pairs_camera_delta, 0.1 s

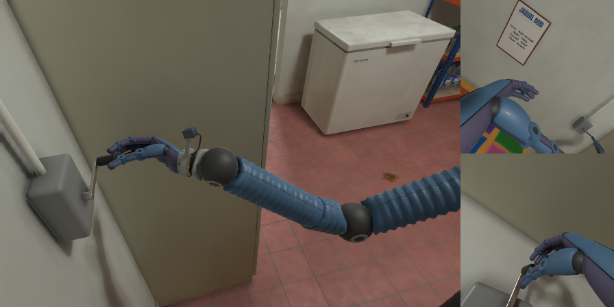R -259 12 650, -93 20 -29, -36 -49 79, 39, tips 15 14 144, 23 68 142, 6 69 143, -10 68 137. L 333 205 101, -73 -29 61, 66 -54 52, 116, tips 15 27 139, 23 -111 142, 6 -111 142, -11 -111 137. Camera 1662, -2 -74 -68

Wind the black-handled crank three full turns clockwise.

R: position x=-1 y=+1 z=-1 rotation rx=-27.9 ry=+0.2 rz=+0.4 thumb thumb_x=+0 thumb_y=+0 thumb_z=+0 index index_x=+0 index_y=+1 index_z=+0 middle middle_x=+0 middle_y=+0 middle_z=+0 | L: position x=-1 y=-1 z=+1 rotation rx=-0.1 ry=+0.0 rz=+0.0
